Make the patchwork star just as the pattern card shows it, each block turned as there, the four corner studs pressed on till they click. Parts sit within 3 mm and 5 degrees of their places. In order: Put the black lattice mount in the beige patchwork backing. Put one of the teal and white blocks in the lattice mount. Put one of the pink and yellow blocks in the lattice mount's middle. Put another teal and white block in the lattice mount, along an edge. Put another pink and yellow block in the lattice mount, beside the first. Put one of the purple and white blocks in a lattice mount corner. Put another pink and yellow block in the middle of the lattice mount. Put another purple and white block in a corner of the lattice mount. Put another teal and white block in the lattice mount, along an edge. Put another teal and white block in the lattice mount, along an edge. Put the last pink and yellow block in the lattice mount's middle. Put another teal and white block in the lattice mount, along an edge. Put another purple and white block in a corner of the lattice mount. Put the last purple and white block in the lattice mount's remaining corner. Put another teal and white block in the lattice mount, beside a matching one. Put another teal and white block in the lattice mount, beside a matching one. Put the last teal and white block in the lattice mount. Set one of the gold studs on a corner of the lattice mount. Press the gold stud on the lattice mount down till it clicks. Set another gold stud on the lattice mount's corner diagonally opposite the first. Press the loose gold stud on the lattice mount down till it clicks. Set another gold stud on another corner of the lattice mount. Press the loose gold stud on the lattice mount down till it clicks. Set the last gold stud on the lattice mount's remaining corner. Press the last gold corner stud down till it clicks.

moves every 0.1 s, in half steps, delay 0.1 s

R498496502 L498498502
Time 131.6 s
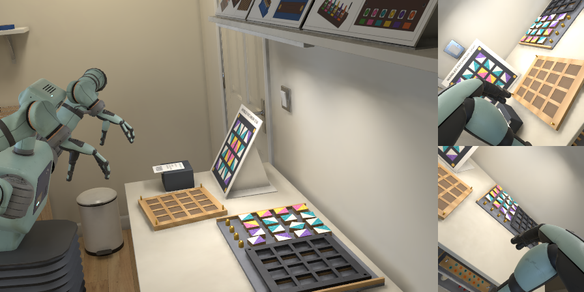C517 R406614571500600501600500508081t513490603i518589604m503590605e325596531 L405620671500600500400500492081t513510603i518411604m503410605e374578744

B500499502
B499495508
B498490516
L496496498 B497485524
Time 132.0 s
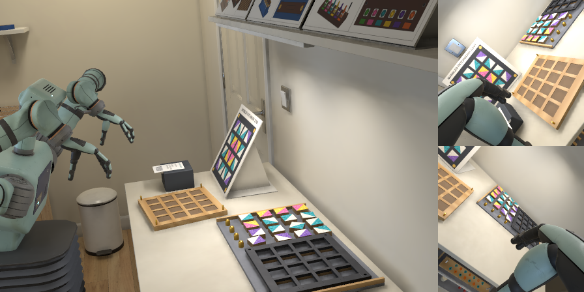C517 R408614572500600500599500510081t513490603i518589604m503590605e328596529 L404620672500600500401500490081t513510603i518411604m503410605e371578744

B496481532
B495476539
B494472546
B494468552
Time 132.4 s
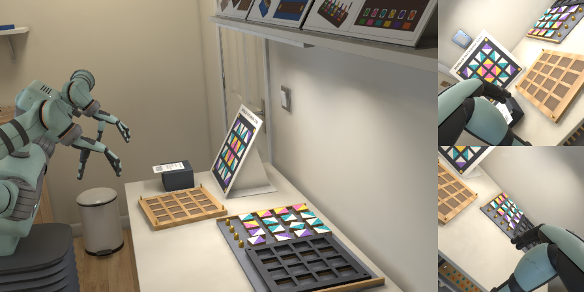C517 R415614574500600500598500522081t513490603i518589604m503590605e340596522 L399620673500600500402500478081t513510603i518411604m503410605e359578741

B494464558
B493460564
B493458569
B493456572
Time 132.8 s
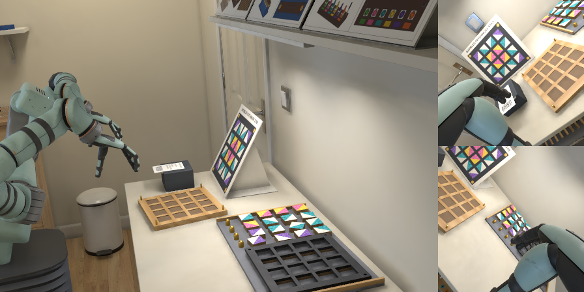C517 R427614579500600500592500540081t513490603i518589604m503590605e364596514 L392620673500600500409500460081t513510603i518411604m503410605e339578732

B492453576
B492451579
B492451580
B492450580
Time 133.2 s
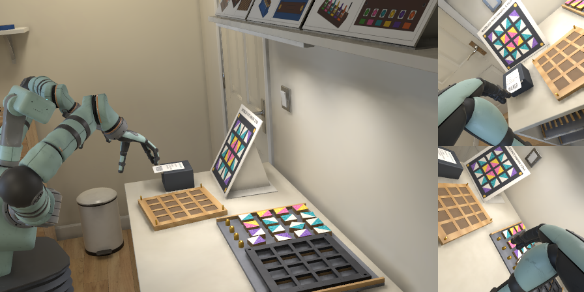C517 R440614588500600500579500561081t513490603i518589604m503590605e394596510 L384620671500600500421500439081t513510603i518411604m503410605e318578716

B492450580
B493450580
R497498500 B493451579
B492453577
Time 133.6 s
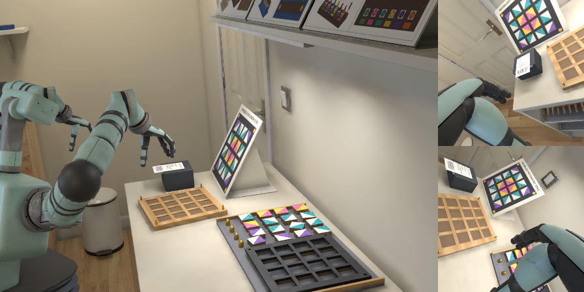C517 R451614601499600500562500579081t513490603i518589604m503590605e426596514 L376620668500600500438500421081t513510603i518411604m503410605e301578695

B492455574
B493457570
B494460565
B494463560
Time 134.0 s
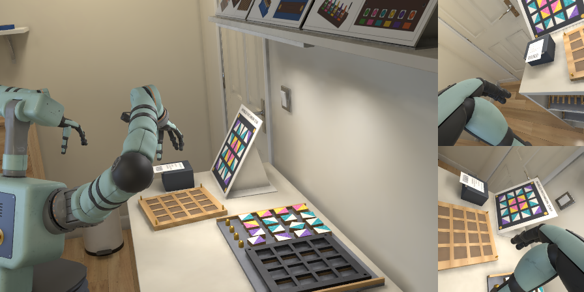C517 R457614614499600500543500590081t513490603i518589604m503590605e451596524 L369620663500600500457500410081t513510603i518411604m503410605e291578673

B494467554
B494471547
B495475540
B496479534
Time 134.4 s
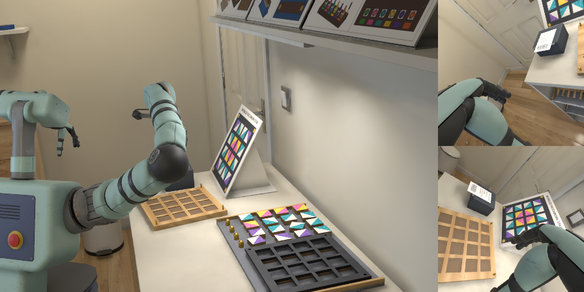C517 R460614624499600500529500596081t513490603i518589604m503590605e468596533 L366620659500600500471500404081t513510603i518411604m503410605e286578657

B497484527
B498489518
B499494510
hold
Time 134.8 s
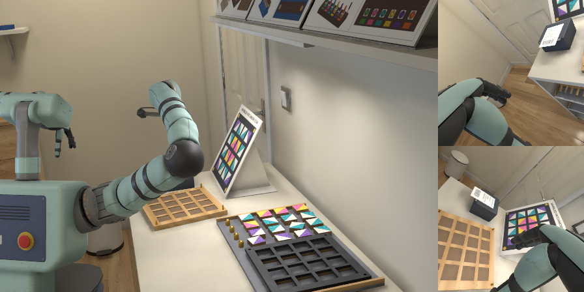C517 R461614628499600500523500597081t513490603i518589604m503590605e474596538 L365620657500600500477500403081t513510603i518411604m503410605e285578651

hold
hold
hold
hold
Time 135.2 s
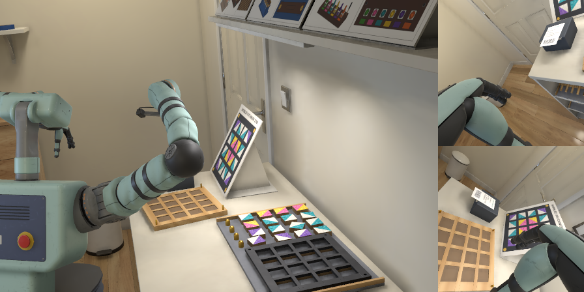C517 R460614628499600500523500597081t513490603i518589604m503590605e474596538 L364620657500600500477500403081t513510603i518411604m503410605e285578651

R499494496 L497494497
R497482495e488474493 L497484495e497480488
R494468493502500500500e480448484 L497468495502500500500e494458477
R494454491e484434485 L494454493e494444473
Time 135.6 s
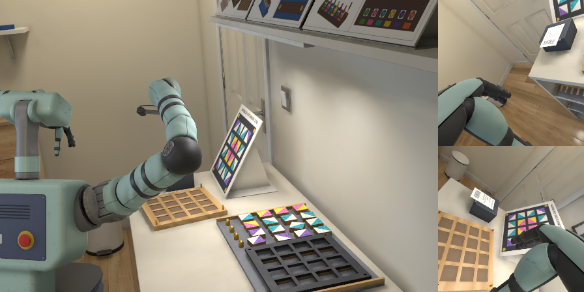C517 R460610628500600500523500597081t513490603i518589604m503590605e471591536 L364617657500600500477500403081t513510603i518411604m503410605e285573647

R496446493e490432492 L496448493e494442475
R497444497e493434497 L497444497e496446476
R498454500e498442499 L498452500e495452481
R499460502e500448498 L499460502e498456484
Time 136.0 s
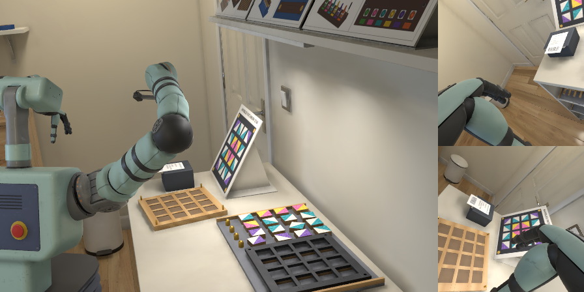C517 R460599627499600501523499597081t513490603i518589604m503590605e469576534 L364605656500600501477500403081t513510603i518411604m503410605e284560641

R498462500e501452498 L498464500e499458488
R498462499502500500500e504452499 L498462499e499458488
R498458499e504450499 L498458499e499456486
R498456499e502450501 L498456499e499456486
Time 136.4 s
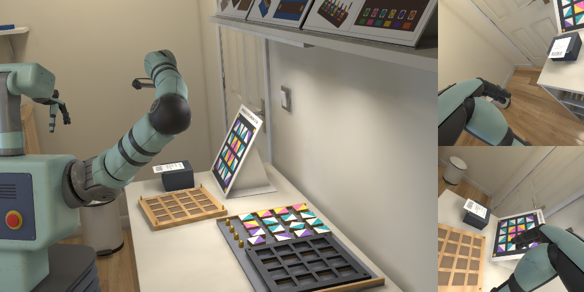C517 R460591627500600501523499597081t513490603i518589604m503590605e469565533 L364597656500600500477500403081t513510603i518411604m503410605e283550638

R498460500500500500500e503452503 L498460500e500458490
R498462500e503452503 L499464502e500460490
R498462500e500452502 L499464502e500458490
R499466502500500500500e500452502 L498468500e500460492
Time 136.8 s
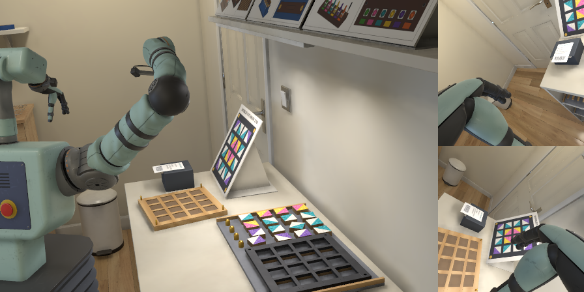C517 R460582627500600500523500597081t513490603i518589604m503590605e469554533 L364589657500600500477500403081t513510603i518411604m503410605e284540635

R499476502e503460503 L498478500e501466496
R498490500500500500500e500478502 Le501484498
L498498500498500500500
hold
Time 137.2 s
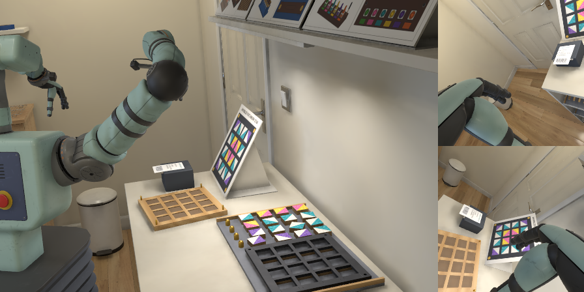C517 R460580628499600500523500597081t513490603i518589604m503590605e469549534 L364587657499600500477500403081t513510603i518411604m503410605e284536635

hold
hold
E498501
E483505
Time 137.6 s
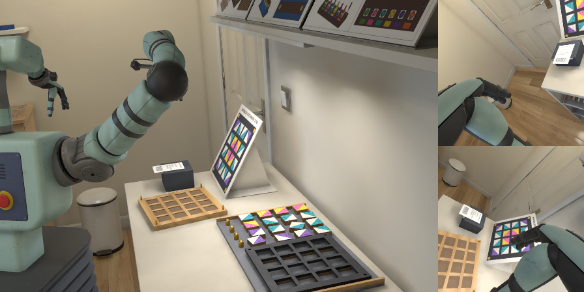C517 R461580628499600500523500597081t513490603i518589604m503590605e469549533 L364586658499600500477499403081t513510603i518411604m503410605e284536634

E455513
E422523
E392533
E372539
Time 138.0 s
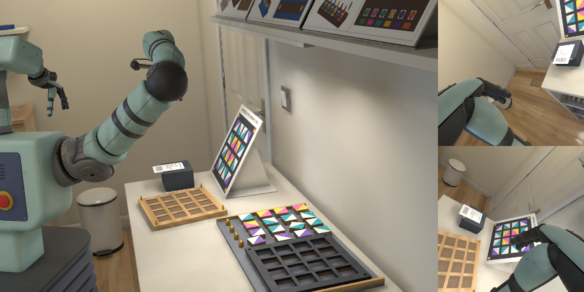C517 R461580628499600500523500597081t513490603i518589604m503590605e469549533 L364586658499600500477499403081t513510603i518411604m503410605e284536634

E366541
R498496497 E374538
E396531
E429521
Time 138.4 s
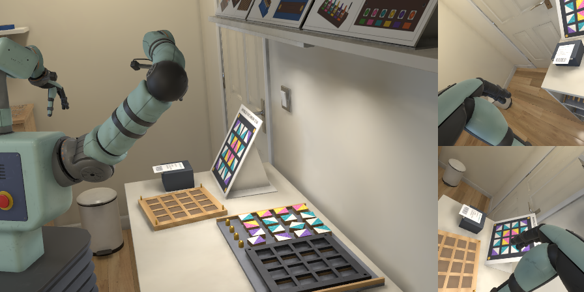C517 R461580628499600500523500597081t513490603i518589604m503590605e469549533 L364586657499600500477500403081t513510603i518411604m503410605e284536634

hold
hold
hold
hold
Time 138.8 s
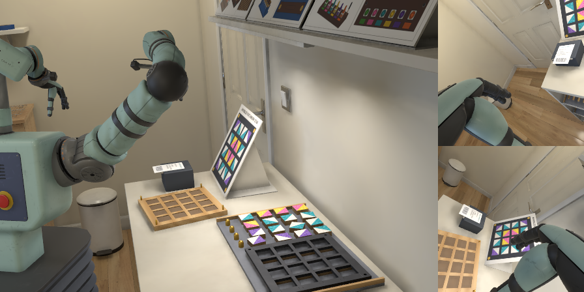C517 R461580628499600500523500597081t513490603i518589604m503590605e469549533 L364586658499600500477500403081t513510603i518411604m503410605e284536634

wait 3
R496498499500498500500
R496502505498494499500
R495512513498488499500
R494524521498480499500e535528533
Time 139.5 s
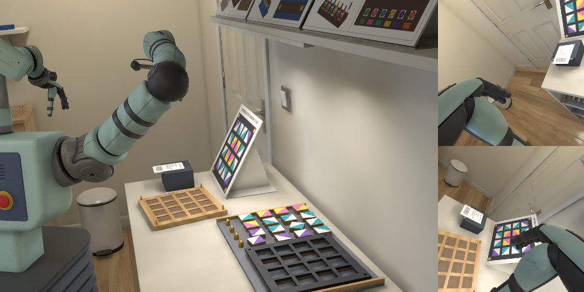C517 R460581629500600499520501598081t513490603i518589604m503590605e471550536 L364586657499600500477500403081t513510603i518411604m503410605e284536634

R496534528498474499500e547546544
R502542533499470502500e556564549
R511550532502468507500e559586548
R527558525507472509500e555608534
